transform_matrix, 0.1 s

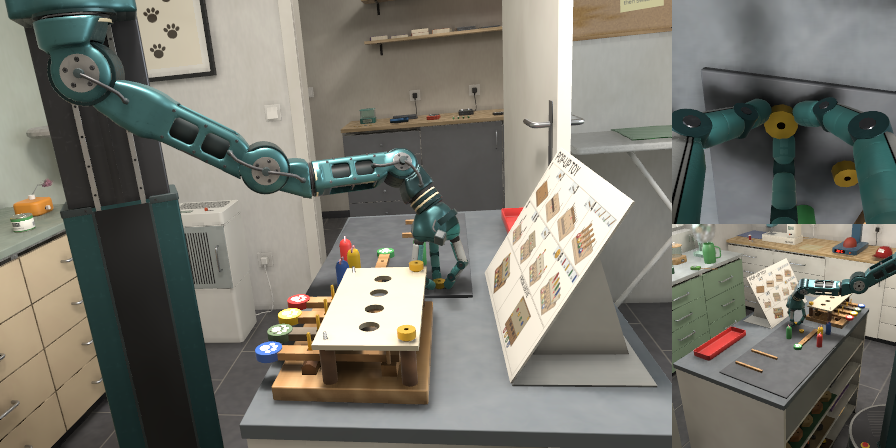R 230 575 25, 1 0 -100, -80 -59 -1, 20, tips 0 -20 152, 15 8 151, -15 9 152. Base. Camera 1151 66 466, -91 30 -28, 34 94 -10
matrix: 0.594 -0.804 0.011 0.230 -0.804 -0.594 0.001 0.575 0.005 -0.009 -1.000 0.025; gripper: 0.020; thumb: 0.000 -0.020 0.152; index: 0.015 0.008 0.151; middle: -0.015 0.009 0.152
base: 0.000 0.000 0.000

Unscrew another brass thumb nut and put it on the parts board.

matrix: 0.594 -0.805 0.010 0.230 -0.805 -0.594 0.002 0.575 0.005 -0.009 -1.000 0.022; gripper: 0.005; thumb: 0.000 -0.014 0.149; index: 0.010 0.005 0.149; middle: -0.008 0.003 0.148
